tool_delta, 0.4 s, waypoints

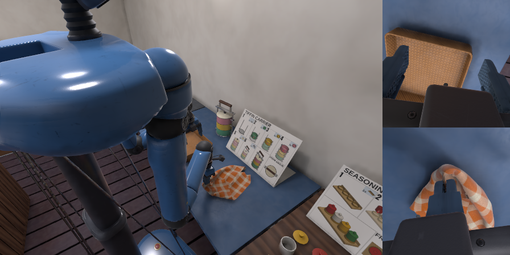R 28 815 685, 2 100 1, -48 0 88, 3. L -34 696 905, 12 99 7, -85 14 -51, 94. Base. Camera 1749, -4 57 82, 100 6 0

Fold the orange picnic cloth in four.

R565497558500503500503 L500501507497499501500 B500500500
